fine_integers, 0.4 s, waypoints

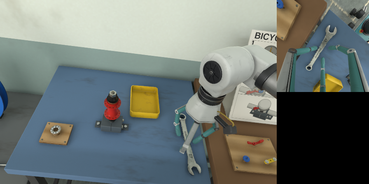R 413 -385 23, 0 0 -100, -7 100 0, 47, tips 0 -30 200, 26 15 200, -26 15 200. Camera 86 -187 554, 70 -6 -71, 2 -99 11
41295,-38506,2266,-1073,31360,-48,4723,0,-3013,19959,2621,1473,19959,-2600,1468,19959

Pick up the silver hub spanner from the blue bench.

41273,-38492,907,-1067,31347,-54,4777,0,-3035,19963,2658,1482,19966,-2637,1477,19966
